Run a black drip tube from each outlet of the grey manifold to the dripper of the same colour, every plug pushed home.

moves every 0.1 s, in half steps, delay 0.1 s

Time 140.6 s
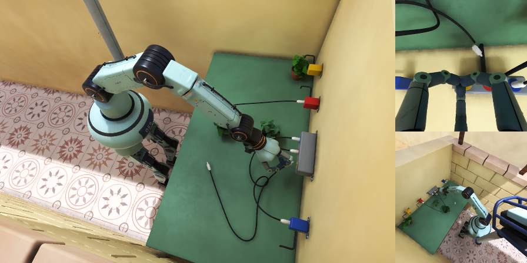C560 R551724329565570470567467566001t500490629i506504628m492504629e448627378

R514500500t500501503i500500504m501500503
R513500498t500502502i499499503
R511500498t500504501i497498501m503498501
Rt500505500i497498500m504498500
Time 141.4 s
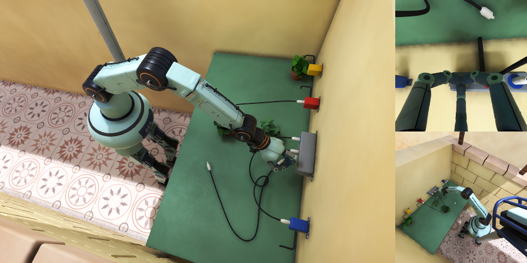C560 R555723329566569470567465566000t500492633i506504633m493504633e448628378

R442466489507504527500t500482500i516509499m484509499
R418464486511504541500t500481502i517510501m484510501
R403468482516504552500
R399474480523502555500t500495500
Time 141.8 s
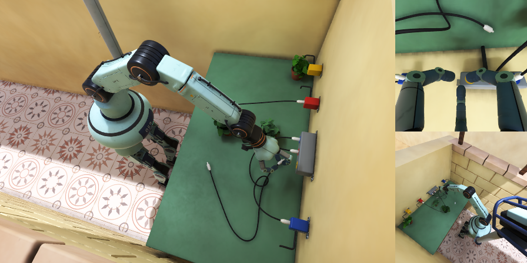C560 R543717327552581472573475563030t500476633i519511632m481511632e443621378

R411484481526500548500m498501500
R431488484524498539500t500500498
R453494489522498531500t500500499
R473498492518496522500
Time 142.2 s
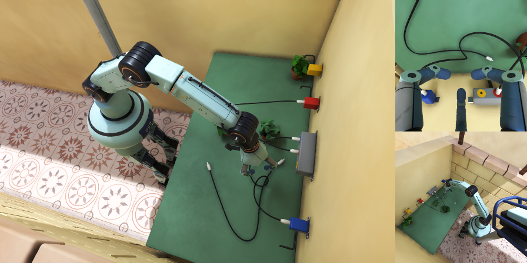C560 R522713324519598489579492561041t500471633i524514633m476514633e441621372

R487500495511498512500
hold
hold
hold
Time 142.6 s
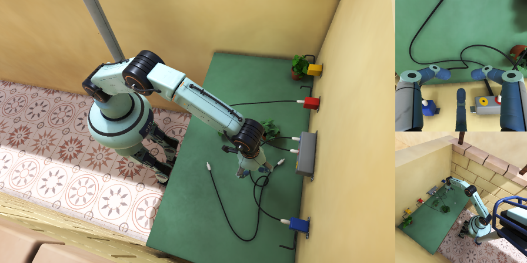C560 R520713323512599495579494561041t500471633i525514633m476514633e442624370

B500498500
B501494500
B501488500
B502482500
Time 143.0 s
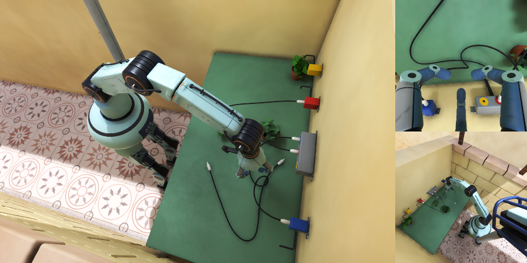C560 R519713322511599495579494561041t500471633i525514633m476514633e442624369

B502477500
B503473500
B503469500
B503466500
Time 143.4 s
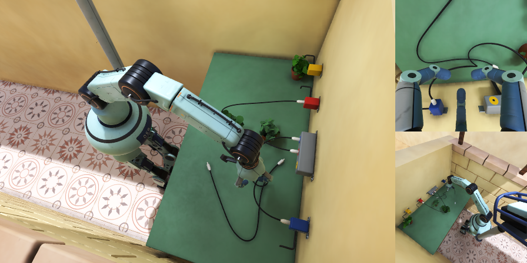C560 R517713311511599495579494561041t500471633i525514633m476514633e439624356

B503465500
B503464500
B504464500
B504466500
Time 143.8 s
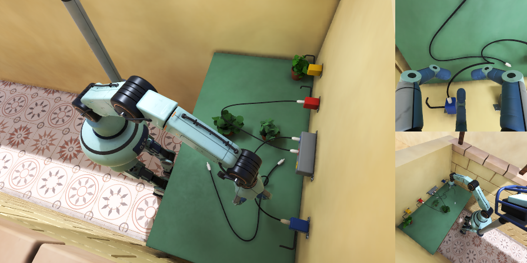C560 R514713296511599495579494561041t500471633i525514633m476514633e436624341

B503468500
B502471500
B502475500
B502479500
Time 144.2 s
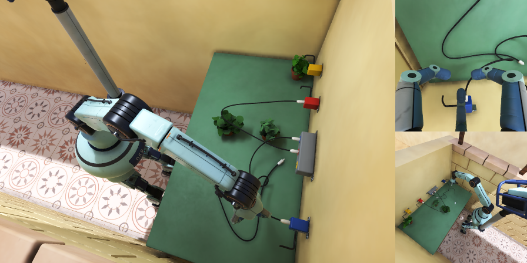C560 R512714284511599495579494561041t500471633i525514633m476514633e434624331

B502484500
B501490500
hold
hold
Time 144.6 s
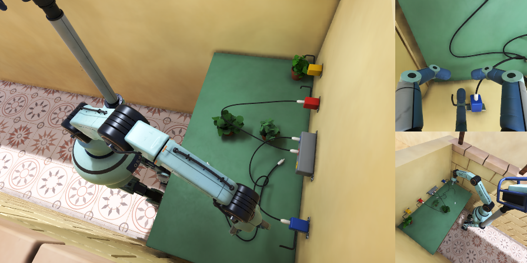C560 R511714276512599496579494561041t500471633i525514633m476514633e433624324

hold
hold
hold
hold
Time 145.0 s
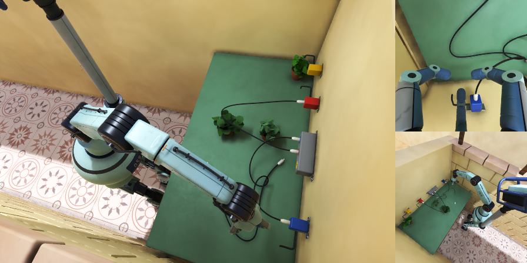C560 R511713277511599495579494561041t500471633i525514633m476514633e433624324

hold
R502520499501500502500
R505544497
R511570495502500503500
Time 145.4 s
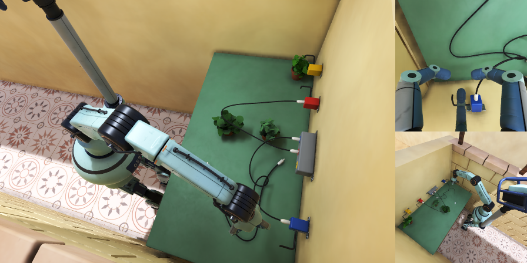C560 R511716277511599496579494561041t500471633i525514633m476514633e434627323

R518584495
R523592491
R525594490
R525594490498500497500
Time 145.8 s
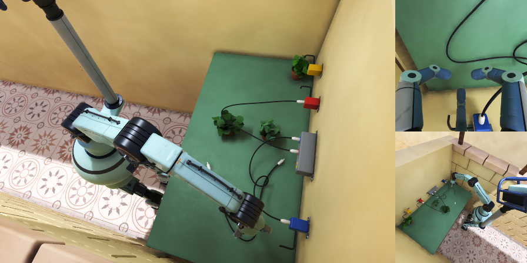C560 R515735275509600497579495561041t500471633i525514633m476514633e440642319

R522590490
R517580493
R513568494
R508552497
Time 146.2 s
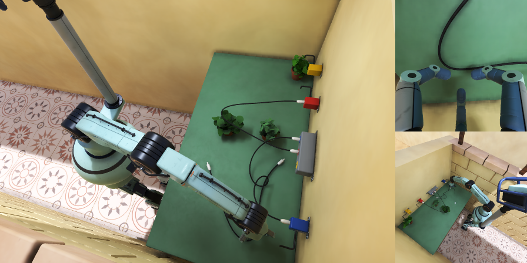C560 R518751274510599496579494561041t500471633i525514633m476514633e444654318

R503540498
R502526499
R500518500499500498500
R500508500
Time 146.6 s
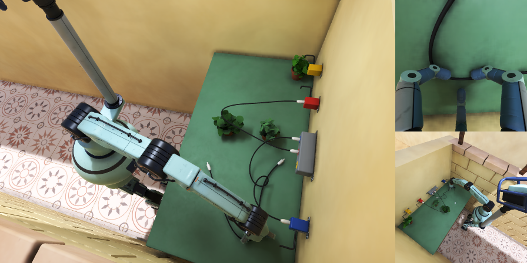C560 R519760273510599496579494561041t500471633i524514633m476514633e445662317

hold
Ri501500501
hold
Ri502500501
Rt500500501
hold
Ri502500502
Rt500505501i497498502m505497500
Ri497498501
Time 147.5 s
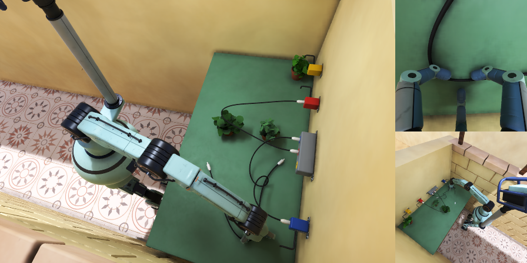C560 R519760273511599495579494561039t500472633i524514632m476514633e445662317

R502506499t500505500i496497501
Rt500503500i496497501m505497500
Rt500503500i496498500m505497499
Rt500503500i496498500
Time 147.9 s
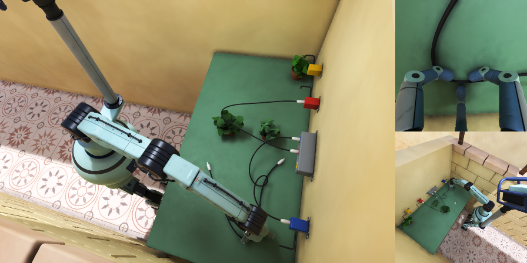C560 R520760273511599495579494561029t500476633i519511632m482511633e445662317

Rt500504500i496498500m505497500
Rt500504500i496498500
R500504500t500504500i496498500m504497500
R493504493501504502500t500504501i496498501m504497500
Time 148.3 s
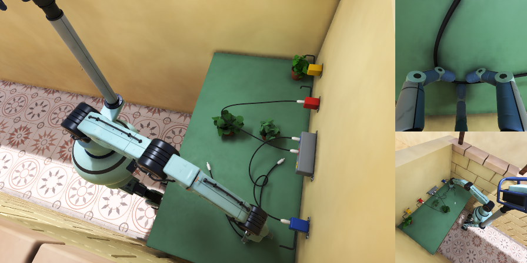C560 R520761273511599495579494561019t500480632i515509632m487508633e445662317

R485504486503508505500t500504501i496497501m505497500
R474504477505512507500t500504500i496497500
R463506472503514505500t500505500i496497500m504496500
R453504471503516505500t500504500i496497500m504497500
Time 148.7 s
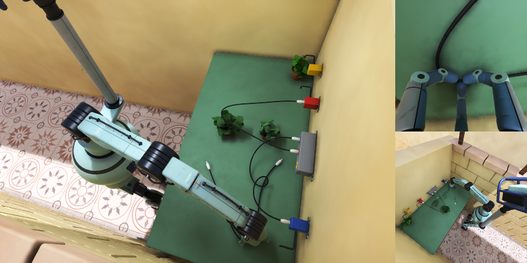C560 R516761269507600496583496556008t500485632i510506632m492506633e444663315

R446504474503518505500t500504500i496497500m500499500
R435506479502518503500t500505500i498498500
R427506485502520503500t500505499i500499499
R421506491501520502500t500505500
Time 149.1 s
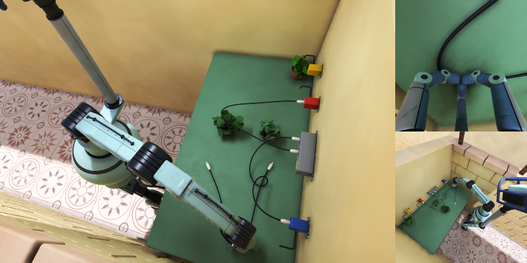C560 R502761264505600497590497543004t500490633i508505633m491507633e439653311

R417506496501522502500t500505500m500498500
R413506504502520503500t500505500
R409506509501520504500t500505500m499497500
R405506514499522503500t500501499i499499499m500496499
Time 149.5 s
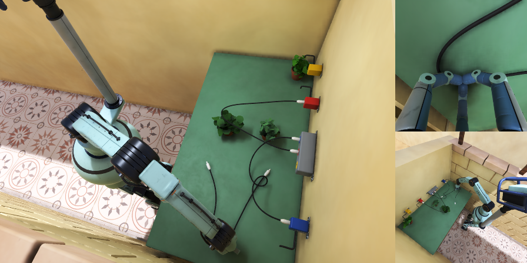C560 R485761264504600497596497529002t500496633i509505633m492509633e433640309

R403506518501522502500t500502498i496497498m503494498
R405506522502520503500t500504497i493496496m506492496
R409506524502518503500t500505497i493496496m506492496
R409506526501518502500
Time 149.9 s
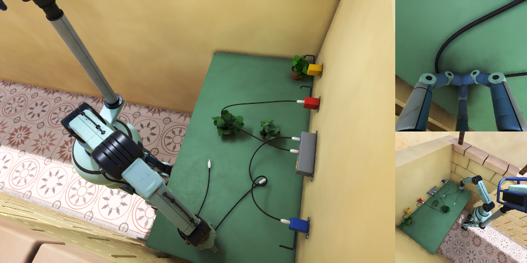C560 R468761267503600496599498515000t500496632i507504632m492509632e428631309

R407506528501518502500
R410506528502518503500
R416506529504518502500
R422506527503516501500
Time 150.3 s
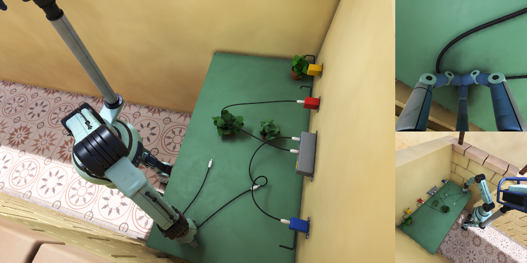C560 R450761272502600496600498502000t500496632i507504632m492509632e421623309

R426506527501514502500
R434506524502512503500
R444506521502512503500
R458506517501508502500
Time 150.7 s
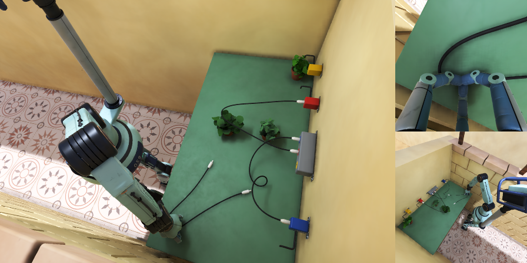C560 R436761277502600496600498492000t500496632i507504632m492509632e415618308

R471506510501504502500
R483506507
R493506505501502502500
hold
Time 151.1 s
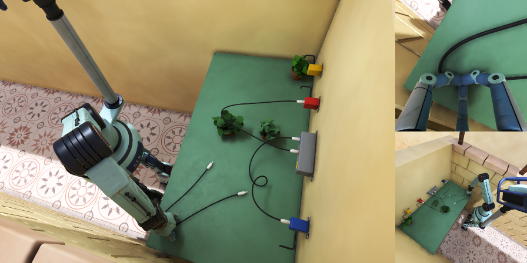C560 R431761278501600496599498489000t500496632i507504632m492509632e413616308

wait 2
Rt500502498i496498497m504493497
Rt500493500i503502499m497497499
Rt500484501i511506500m490502500
Rt500482502i514508501m487504501
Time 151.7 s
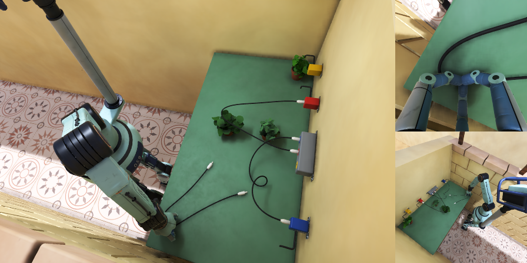C560 R431761278501600496599498488001t500494632i507504631m492508632e413616308

Rt500482503i513507502m488505502
Rt500486503i510506502m493503501
R498504501t500489502i507504502m496502501
Ri506503502
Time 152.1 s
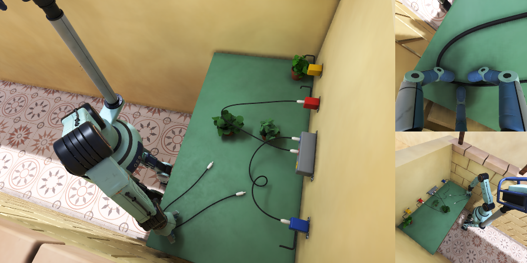C560 R431761278501600497599499488031t500477632i520511631m479512632e413616308

R506498505499494498500
R524486513494484499500t500499500i494497497m508496496
R548472523487472499500t500510495i482490489m518490488
R569458533481460496500t500518491i475486481m524486481
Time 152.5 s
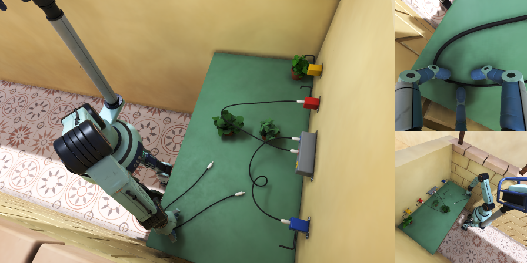C560 R433760280502600495600498494038t500470633i523513632m479512632e414615310

R582454541480450492500t500502501i504503504m493504504
R586456543481448486500
R587464542482448481500t500493505
R587470542484450477500
